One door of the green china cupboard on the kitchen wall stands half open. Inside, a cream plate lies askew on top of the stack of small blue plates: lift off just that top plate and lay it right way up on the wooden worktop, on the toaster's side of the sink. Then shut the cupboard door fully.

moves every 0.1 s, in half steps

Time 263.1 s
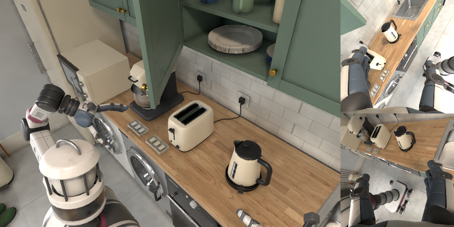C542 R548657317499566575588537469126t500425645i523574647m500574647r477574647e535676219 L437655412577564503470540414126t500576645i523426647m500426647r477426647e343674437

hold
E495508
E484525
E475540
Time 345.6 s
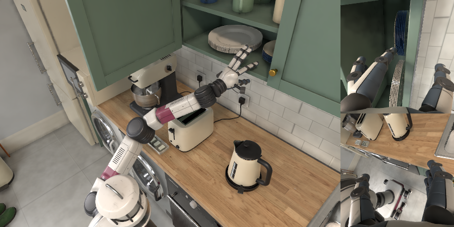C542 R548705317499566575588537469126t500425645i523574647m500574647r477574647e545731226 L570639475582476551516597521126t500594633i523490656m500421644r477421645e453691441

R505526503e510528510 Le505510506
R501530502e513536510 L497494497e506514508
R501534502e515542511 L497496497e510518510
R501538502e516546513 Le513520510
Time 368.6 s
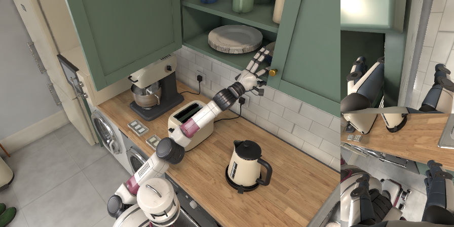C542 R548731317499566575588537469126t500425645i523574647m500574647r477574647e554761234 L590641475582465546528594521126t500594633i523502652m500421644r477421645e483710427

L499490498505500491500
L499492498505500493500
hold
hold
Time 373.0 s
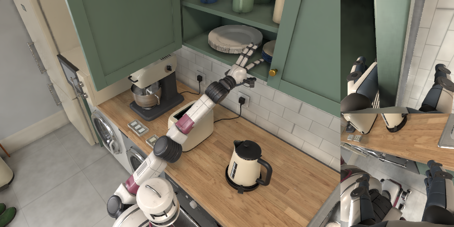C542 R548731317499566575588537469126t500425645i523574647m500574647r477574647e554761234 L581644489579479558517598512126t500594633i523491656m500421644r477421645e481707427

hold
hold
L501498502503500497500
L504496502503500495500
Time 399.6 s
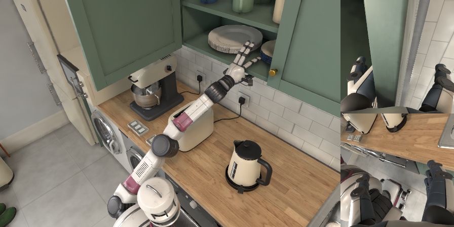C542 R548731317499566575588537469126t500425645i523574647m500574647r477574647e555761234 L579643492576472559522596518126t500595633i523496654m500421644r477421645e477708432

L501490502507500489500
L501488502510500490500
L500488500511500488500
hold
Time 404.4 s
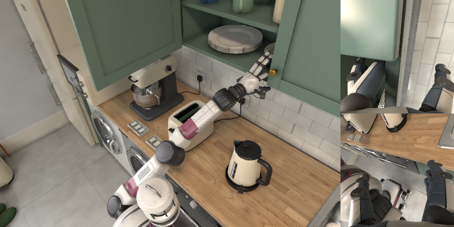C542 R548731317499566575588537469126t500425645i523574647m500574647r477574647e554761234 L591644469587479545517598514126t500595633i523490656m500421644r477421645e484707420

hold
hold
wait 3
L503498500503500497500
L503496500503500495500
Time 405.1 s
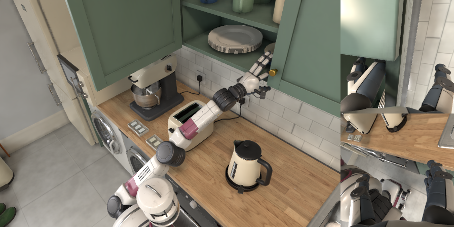C542 R548731317499566575588537469126t500425645i523574647m500574647r477574647e554761234 L591644469587478545517597515126t500595633i523490656m500421644r477421645e484707420

L503494500503500495500e498504510
L502494499505500493500e494500521
L500492500504500492500e491502523
L501492502504500489500e491502523
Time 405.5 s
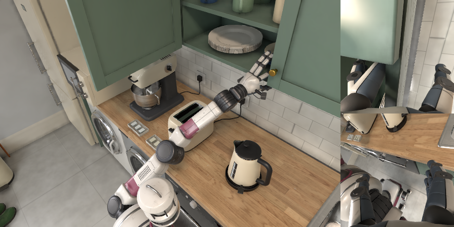C542 R548731317499566575588537469126t500425645i523574647m500574647r477574647e555761234 L592643469586473544521596517126t500595633i523494655m500421644r477421645e483708423

L499488498505500488500
L499490498507500489500
L498488501507500486500
L498488501506500485500
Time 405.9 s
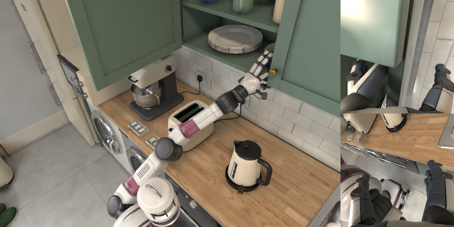C542 R548731317499566575588537469126t500425645i523574647m500574647r477574647e554761234 L592641469583464543530593521126t500595633i523503652m500421644r477421645e481708427

L499492498504500489500
L499496498502500496500
hold
hold
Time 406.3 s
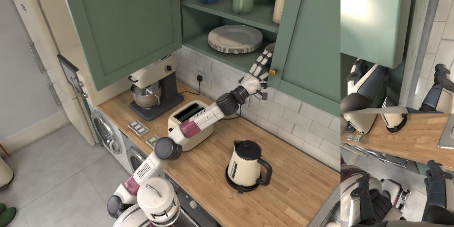C542 R548731317499566575588537469126t500425645i523574647m500574647r477574647e554761234 L592640469581460542533591523126t500594633i523505651m500421644r477421645e481709428

L496496501
L491496505
L485496510499498498500
L480496514500496500500
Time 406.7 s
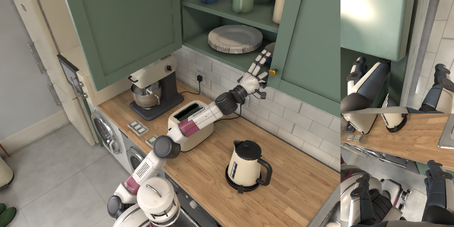C542 R548731317499566575588537469126t500425645i523574647m500574647r477574647e554761234 L590640470581460542533591523126t500594633i523505651m500421644r477421645e479708430

L478496518500496500500
L475496520499496498500
L475496523499494498500
L478498523502494499500
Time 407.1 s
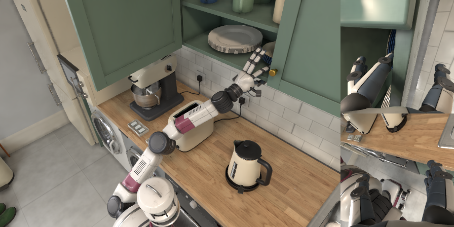C542 R548731317499566575588537469126t500425645i523574647m500574647r477574647e554761234 L586640474579460545532591524126t500594633i523505651m500421644r477421645e474707435

L479498522502496499500
L481498524499496498500
L484496521499496498500
L488496517500496500500
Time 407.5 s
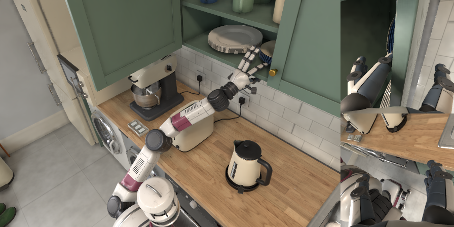C542 R548731317499566575588537469126t500425645i523574647m500574647r477574647e554761234 L582640479578459548532591526126t500594633i523505651m500421644r477421645e470706439

L492498512
L494498508499498498500
hold
hold
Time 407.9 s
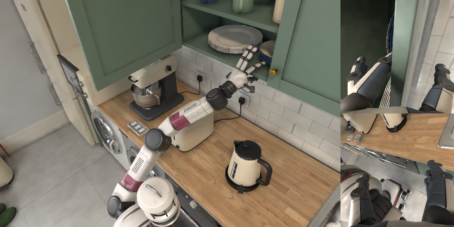C542 R548731317499566575588537469126t500425645i523574647m500574647r477574647e554761234 L580640481577460549531591526126t500594633i523505651m500421644r477421645e469706440

hold
hold
L500500500500500500500
L500504500497500503500
L498506501495500507500
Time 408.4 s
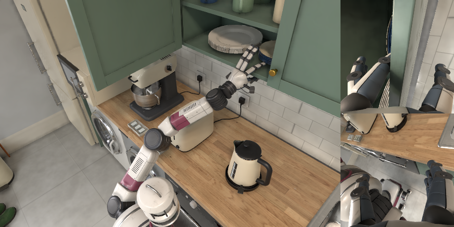C542 R548731317499566575588537469126t500425645i523574647m500574647r477574647e554761234 L580641481578462549530592525126t500594633i523504652m500421644r477421645e469706440

L498506501494500508500e504498499
L500506500492498509500
L500510500492500512500
L500510500491500515500
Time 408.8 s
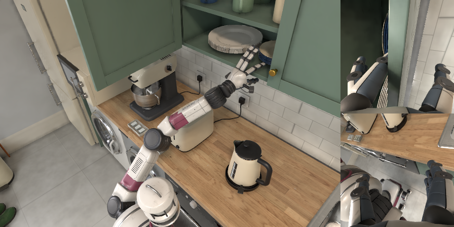C542 R548731317499566575588537469126t500425645i523574647m500574647r477574647e554761234 L580643481581471551522596520126t500594633i523495654m500421644r477421645e469705439

L497510500490500516500
L496508495493500511500
L492504496495500504500
L488502507494496499500
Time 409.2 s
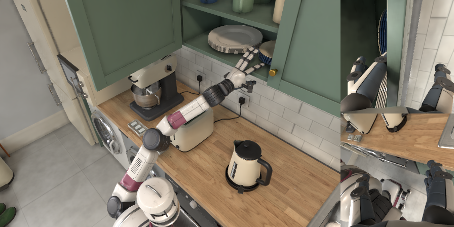C542 R548731317499566575588537469126t500425645i523574647m500574647r477574647e554761234 L579644481582479553516598515126t500594633i523491656m500421644r477421645e468704438

L486500517492494496500
L486500524495494497500
L486500527
L489500527500496500500
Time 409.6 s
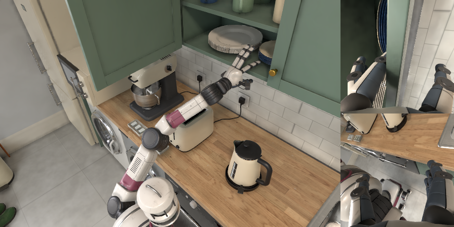C542 R548731317499566575588537469126t500425645i523574647m500574647r477574647e554761234 L576644486580479556517598513126t500594633i523491656m500421644r477421645e467704439

L493500526500494500500
L496500524
L496500527500496500500
L497498528500496500500
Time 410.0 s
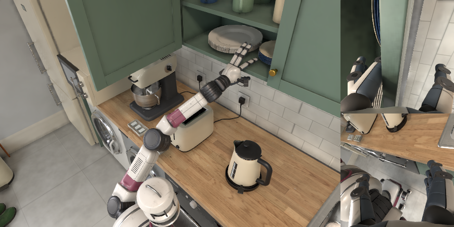C542 R548731317499566575588537469126t500425645i523574647m500574647r477574647e554761234 L575644492578479559516598513126t500595633i523490656m500421644r477421645e469705438

L502498524500496500500
L507500515
L508500506
L508500501
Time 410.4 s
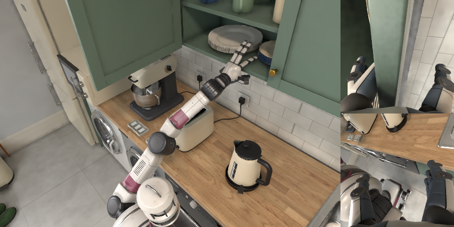C542 R548731317499566575588537469126t500425645i523574647m500574647r477574647e554761234 L576644495577480560516598513126t500595633i523490656m500421644r477421645e475706434

L507500499
hold
hold
hold
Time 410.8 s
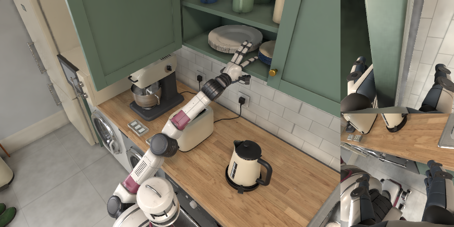C542 R548731317499566575588537469126t500425645i523574647m500574647r477574647e554761234 L576644495577480560516598513126t500595633i523490656m500421644r477421645e477707432

L503498500503500497500
L503498500505500496500
L501496502505500493500
L501494502505500493500
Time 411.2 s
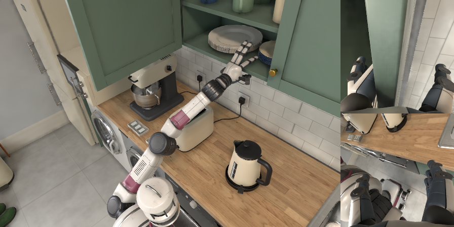C542 R548731317499566575588537469126t500425645i523574647m500574647r477574647e554761234 L576644495577476560519597515126t500595633i523491655m500421644r477421645e475707434

L501492502506500492500
L501490502508500491500
L500490503510500490500
L500490503508500488500
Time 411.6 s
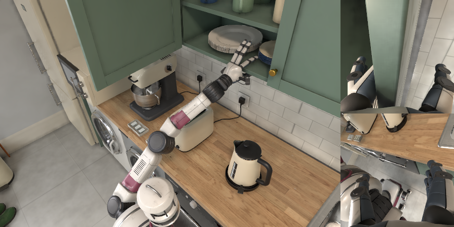C542 R548731317499566575588537469126t500425645i523574647m500574647r477574647e554761234 L576642495575469558524595520126t500595633i523499653m500421644r477421645e474707436

L500488503508500488500
L501488502508500488500
L502492499508500491500
hold
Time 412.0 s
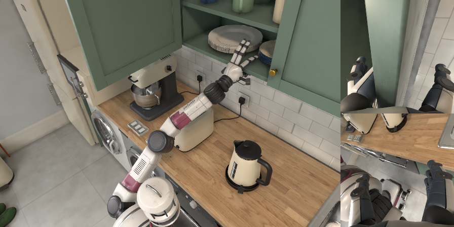C542 R548731317499566575588537469126t500425645i523574647m500574647r477574647e554761234 L576640495573462557530592524126t500595633i523504652m500421644r477421645e473708438

hold
hold
L502496496
L501496492
L500496487500502497500
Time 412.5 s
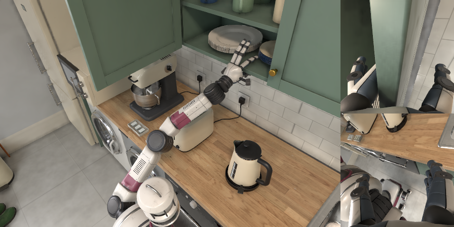C542 R548731317499566575588537469126t500425645i523574647m500574647r477574647e554761234 L576640494573462556530592524126t500594633i523504652m500421644r477421645e472707438

L500494482500504497500
L499494477
L500494472502504499500
L502496470e492500509
